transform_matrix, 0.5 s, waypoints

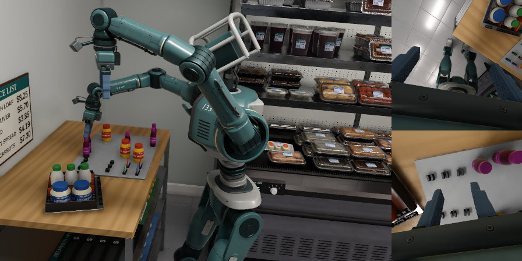R 516 -452 156, 18 -5 -98, -29 -96 0, 43. L 481 124 520, 0 0 -100, 0 -100 0, 110. Base. Camera 573 1338 850, -29 -89 -35, -96 28 7
right matrix: 0.940 -0.286 0.184 0.516 -0.281 -0.958 -0.053 -0.452 0.192 -0.002 -0.981 0.156; gripper: 0.043
left matrix: 1.000 0.000 0.000 0.481 0.000 -1.000 -0.001 0.124 0.000 0.001 -1.000 0.520; gripper: 0.110
base: 0.000 0.000 0.000

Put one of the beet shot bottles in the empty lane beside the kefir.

right matrix: 0.931 -0.311 0.189 0.512 -0.304 -0.951 -0.063 -0.508 0.200 0.001 -0.980 0.152
left matrix: 1.000 0.000 0.000 0.481 0.000 -1.000 0.000 0.124 0.000 0.000 -1.000 0.520
